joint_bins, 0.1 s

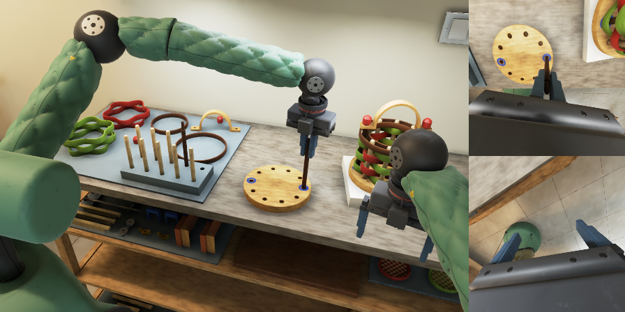R joints 116 83 -87 123 -71 112 -136, 524 -486 138, 0 0 -100, 0 -100 0, 110. L joints 130 2 -114 83 132 -77 68, 722 -223 149, 2 0 -100, 0 -100 0, 11. Torso joints 353. Camera -93 -517 718, 70 44 -57, 53 -85 -1

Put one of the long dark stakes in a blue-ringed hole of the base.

128 128 128 128 128 128 128 255 128 128 128 128 128 128 128 65 128
